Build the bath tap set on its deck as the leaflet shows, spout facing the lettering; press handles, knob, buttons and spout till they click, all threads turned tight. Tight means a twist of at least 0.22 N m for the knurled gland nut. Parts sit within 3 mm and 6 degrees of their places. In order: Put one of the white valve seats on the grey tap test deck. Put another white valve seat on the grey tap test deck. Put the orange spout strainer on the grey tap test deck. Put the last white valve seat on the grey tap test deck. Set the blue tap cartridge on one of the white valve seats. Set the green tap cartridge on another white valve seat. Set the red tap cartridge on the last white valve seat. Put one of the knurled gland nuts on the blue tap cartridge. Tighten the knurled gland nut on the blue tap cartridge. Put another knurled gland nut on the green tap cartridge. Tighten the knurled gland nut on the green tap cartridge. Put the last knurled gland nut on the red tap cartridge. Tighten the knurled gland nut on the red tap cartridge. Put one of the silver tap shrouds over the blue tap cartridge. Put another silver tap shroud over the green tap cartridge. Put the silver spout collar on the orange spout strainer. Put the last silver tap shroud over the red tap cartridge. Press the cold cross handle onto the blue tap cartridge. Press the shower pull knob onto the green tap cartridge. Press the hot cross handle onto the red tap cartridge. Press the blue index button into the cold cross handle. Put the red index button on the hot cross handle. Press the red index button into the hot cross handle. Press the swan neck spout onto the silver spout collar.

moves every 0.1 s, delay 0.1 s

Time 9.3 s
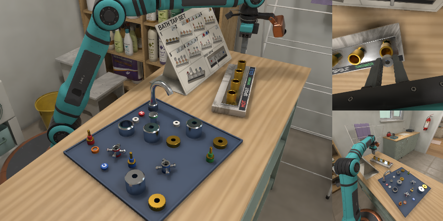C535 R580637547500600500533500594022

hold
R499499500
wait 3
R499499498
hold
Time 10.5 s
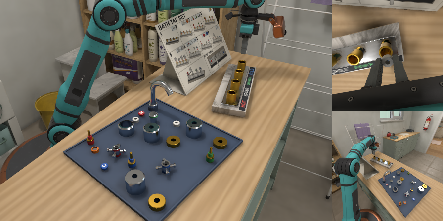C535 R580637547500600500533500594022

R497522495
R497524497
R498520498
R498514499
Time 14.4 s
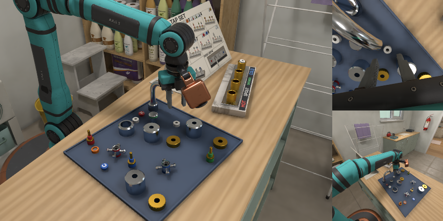C535 R505647455500600501596500527038

hold
hold
hold
hold
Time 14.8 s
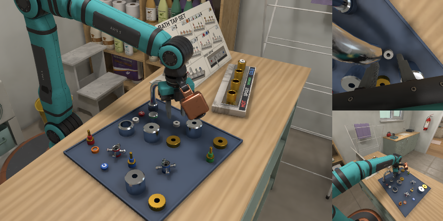C535 R504654455500600500596500527038

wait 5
R500509501
R501518501
R501524501
R501522500
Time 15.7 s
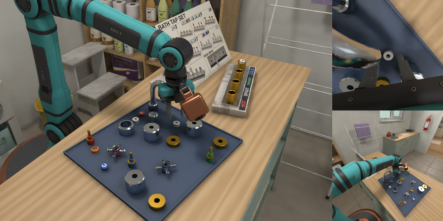C535 R505657455500600500596500527038

R500514500
R499507501
R499501501500500500500
hold
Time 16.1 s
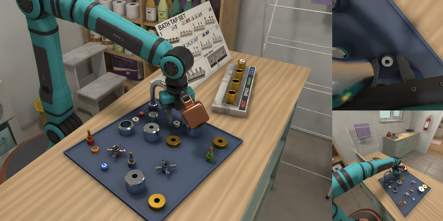C535 R505663455500600500596500527038

hold
R499499501500500500462
hold
hold
hold
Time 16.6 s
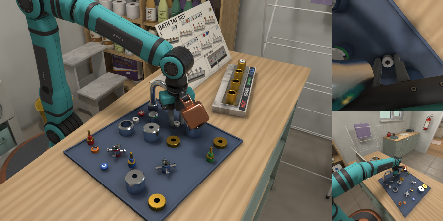C535 R505663455500600500596500527022

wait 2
R500484501
R503468504
R512452514500497500500
R524447528500493500500
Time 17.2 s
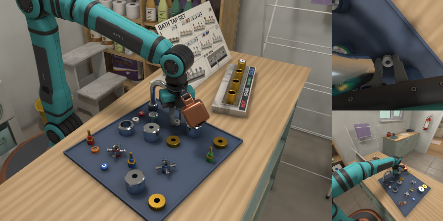C535 R505660455500600500596500527022

R539456543500487500500
R549469555500482500500
R555481562500477500500
R558487566501474500500
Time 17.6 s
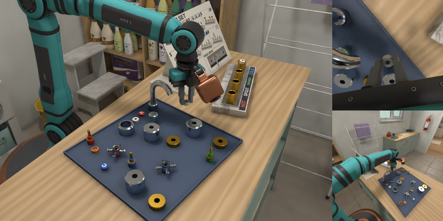C535 R516645466500600500592500538022

R559490567501472500500
R560492567501470499500
R560492567501469499500
R560493568501469499500
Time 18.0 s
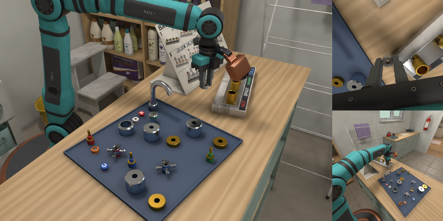C535 R535642486499600499577501563022

R560493568501471500500
R560493567501472500500
R558495565501476500500
R554498561501479499500
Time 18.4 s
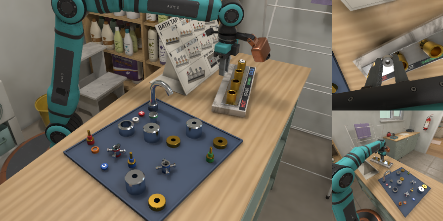C535 R554640506499600499553501585022

R544506549501485499500
R531512536501490499500
R518512520
R508507510
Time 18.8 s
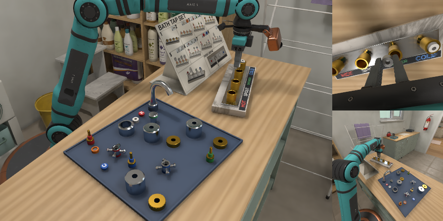C535 R569641523500600500535500594022

R503503503500499500500
hold
hold
R499499500
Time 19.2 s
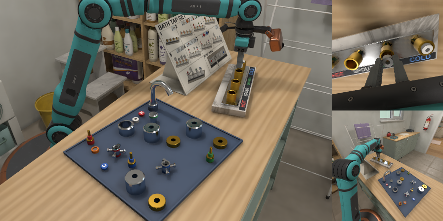C535 R572643525500600500533500594022

hold
hold
hold
R498498499
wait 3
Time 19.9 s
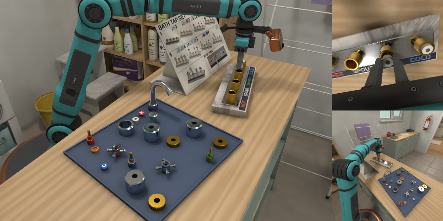C535 R572643525500600500533500594022

hold
R499505499
R500510498
R500513498
R500512499
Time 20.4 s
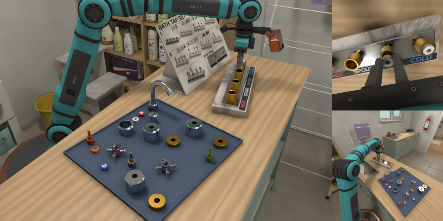C535 R571644525500600500533500594022

R499508500
hold
hold
hold
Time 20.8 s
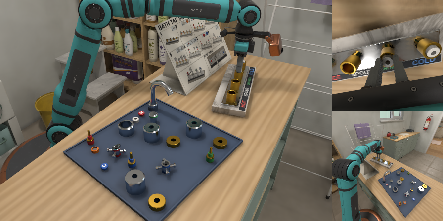C535 R572647525500600500533500594022

hold
R499499499500500500516
hold
hold
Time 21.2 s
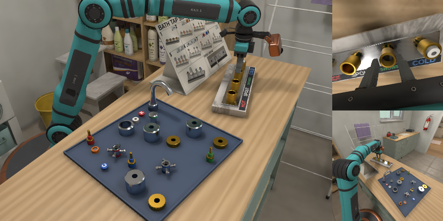C535 R572648525500600500533500594038

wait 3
R495489492
R490481482
R480479462
R472485445
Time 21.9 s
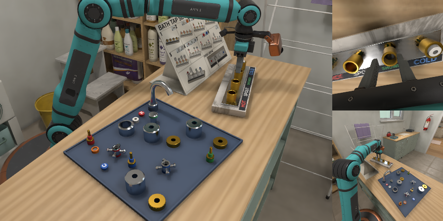C535 R571646523500600500533500594038

R465493431
R462499425
R458501423
R455502425
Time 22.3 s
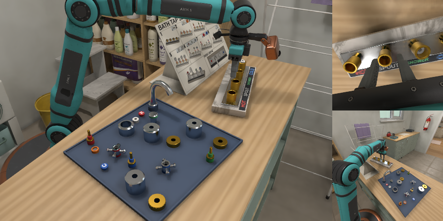C535 R561642504500600500533500594038

R449503428
R444503432
R439503436499499500500
R435503440
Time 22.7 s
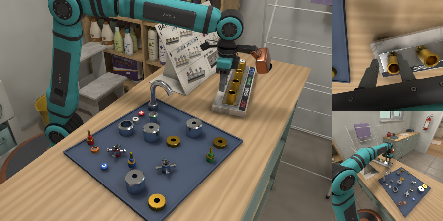C535 R546644481500600501533499594038

R431503445
R428503449
R425503453
R423503456
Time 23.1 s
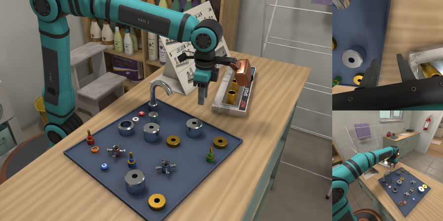C535 R525645462500600501533499595038

R421503459
R420502461
R419502463
R419503464
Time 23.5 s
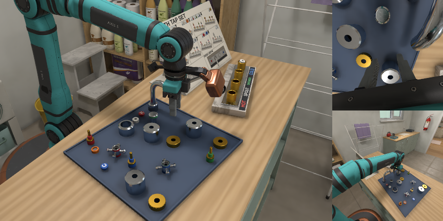C535 R501646449500600501533499595038

R418503465500499501500
R418503465
R418503465
R419503465
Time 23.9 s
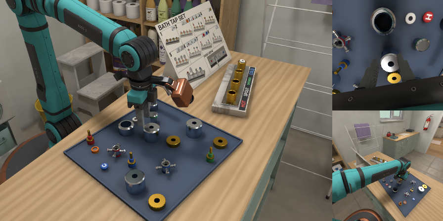C535 R475648437501600501532499595038

R421505466
R427507469
R441513475
R457517483
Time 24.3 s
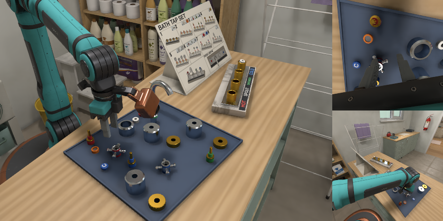C535 R451649427501600501532499595038

R475514490
hold
R495503499
hold
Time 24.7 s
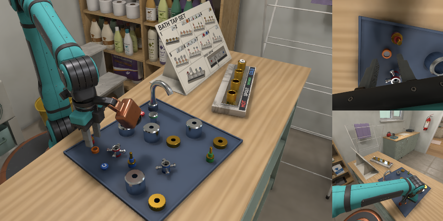C535 R440654422500600501532499595038

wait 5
R500499501
hold
hold
R500509501
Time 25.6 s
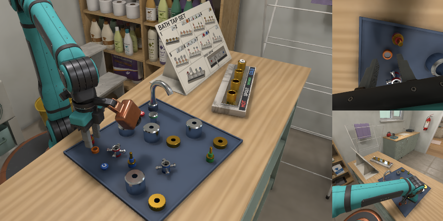C535 R440655422500600501532500595038

R500518500
R500524500
R500522500
R499514501
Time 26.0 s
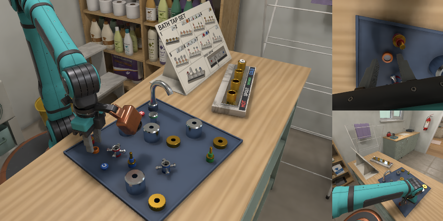C535 R440660422499600501532499595038

R499507501
hold
hold
hold
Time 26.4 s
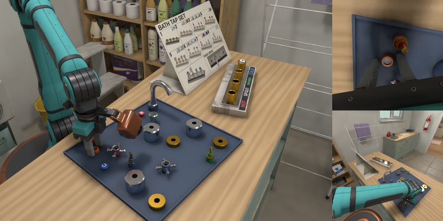C535 R440663422500600501532500595038

R499499501499500500462
hold
hold
hold
hold
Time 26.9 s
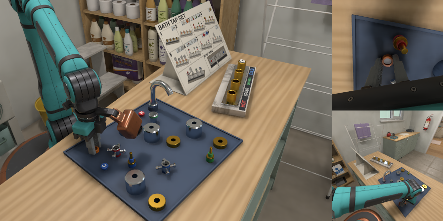C535 R440663422499600500532500595022

hold
R500484501
R504469502
R517453506
R534449511
R554457516
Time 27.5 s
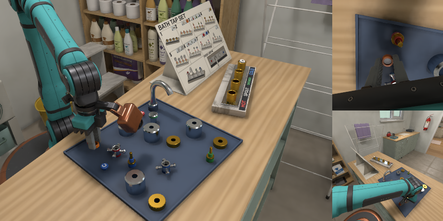C535 R442656422500600500532501595022

R569471520
R578483524501500499500
R582490527
R582493532
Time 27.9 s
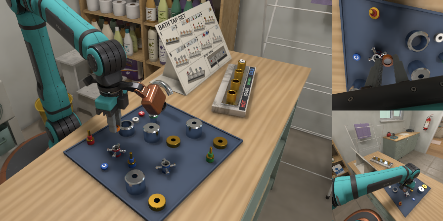C535 R461645427499600499532501595022

R580495537
R578495543
R575495547
R573495551
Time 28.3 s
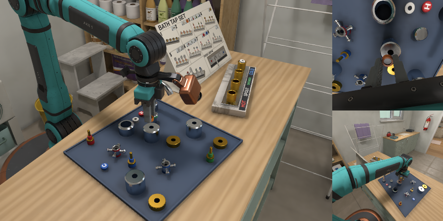C535 R486643438499600500532501595022

R571495554501501499500
R569495557
R568495558
R566495560
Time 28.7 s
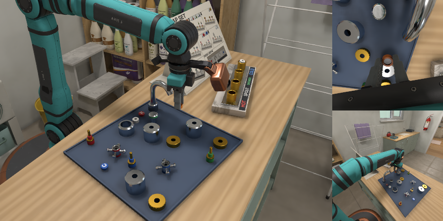C535 R510641453499600500532500595022

R565496562
R564495563
R563495563
R563495563500501500500
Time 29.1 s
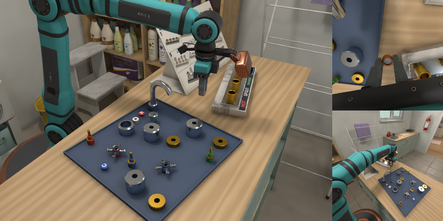C535 R531640472499600500533500595022

R562496563
R560498562
R556501557
R545508546501500499500
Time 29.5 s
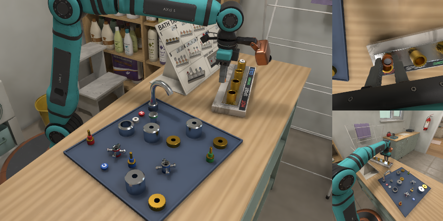C535 R551639491499600499533501594022

R533514533
R518513520
hold
hold
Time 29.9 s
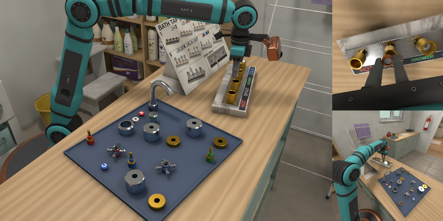C535 R563642503499600500533500594022

R500500501
hold
hold
hold
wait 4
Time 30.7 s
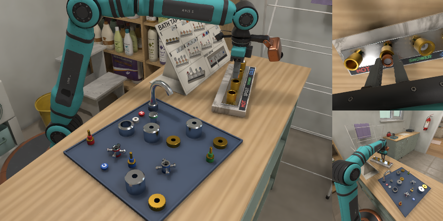C535 R564643504500600500533500594022

R500504499
R501509498
R501513498
R500512499
hold
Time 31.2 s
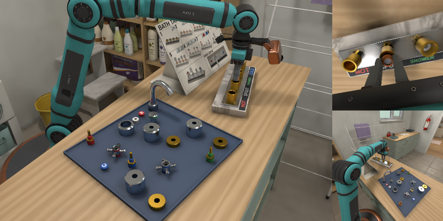C535 R564646504500600500533500594022

R499503500
hold
hold
hold
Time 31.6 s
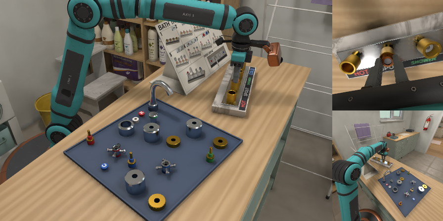C535 R564648504500600500533500594022

hold
R499499500500500500516
hold
hold
hold
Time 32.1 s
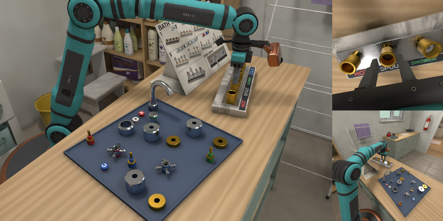C535 R564648503500600500533500594038

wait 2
R493487498500501500500
R484477494500503500500
R467469486500507500500
R450469478500511500500
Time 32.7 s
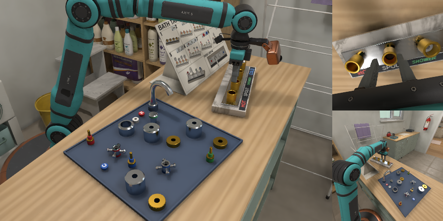C535 R562644503500600500535500594038

R436471471500516500500
R429474468500520500500
R427477467499523500500
R426478467499525500500
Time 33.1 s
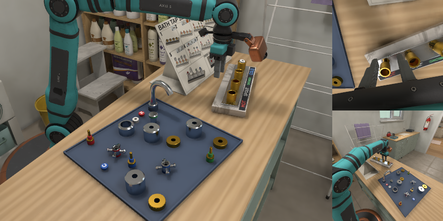C535 R543635494500600501551499586038

R425478466499527500500
R424478466500528500500
R424478466500529501500
R424478467500529501500
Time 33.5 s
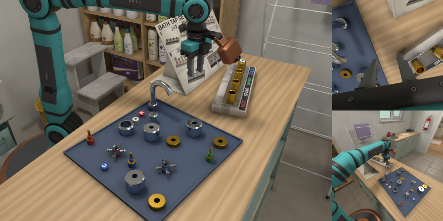C535 R519629483501600501574499568038

R425478467499528501500
R424478467499527501500
R424479466499526501500
R425483466499524501500
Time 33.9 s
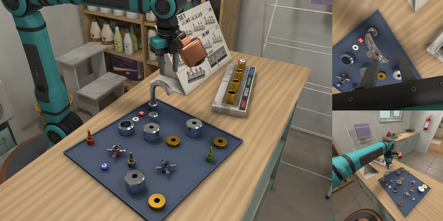C535 R496622473501600501591499542038

R428497468499520501500
R434516471499516501500
R451541479500511501500
R469561486
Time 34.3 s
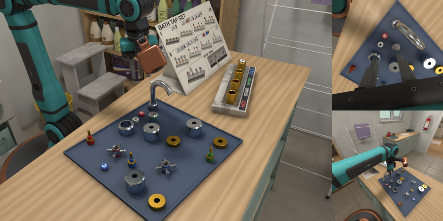C535 R474622463501600501598499521038

R485572493
R493572497499501500500
R497561500
R498548500
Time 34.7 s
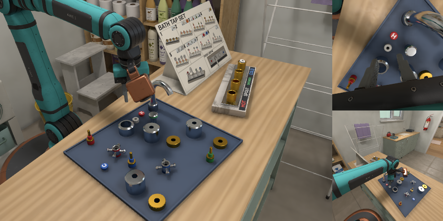C535 R468644461500600501598500518038

R498530501
hold
R499505500
hold
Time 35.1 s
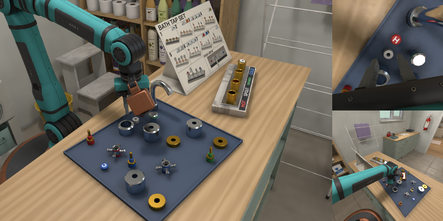C535 R468654461500600500598500517038

hold
hold
R500509501
R501518501
R501523500
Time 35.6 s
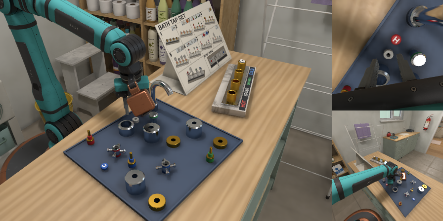C535 R468655461500600500598500517038

R501521500
R499515500
hold
hold
